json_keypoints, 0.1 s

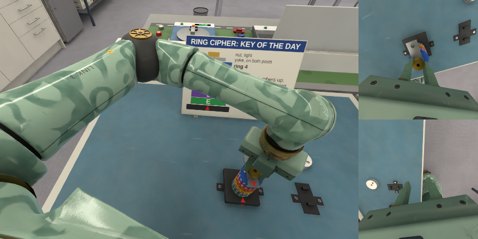R 339 -423 188, 0 -1 -100, -84 -54 1, 41. L 366 -67 147, -1 -1 -100, -23 -97 1, 27. Base. Head 25 51. Camera 132 32 558, 57 27 -77, 42 -91 0
{"right": {"points": [339.8, -422.1, 307.8, 365.0, -406.7, 187.6, 313.8, -439.4, 188.1]}, "left": {"points": [367.1, -66.7, 266.6, 360.8, -90.3, 146.8, 371.7, -44.6, 146.4]}, "base": [0.0, 0.0, 0.000], "head": [0.435, 0.885]}

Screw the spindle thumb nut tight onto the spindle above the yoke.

{"right": {"points": [339.6, -422.0, 307.9, 364.9, -406.7, 187.6, 313.6, -439.4, 188.1]}, "left": {"points": [366.5, -66.5, 262.1, 360.8, -85.1, 142.3, 369.9, -49.3, 142.0]}, "base": [0.0, -0.1, 0.001]}
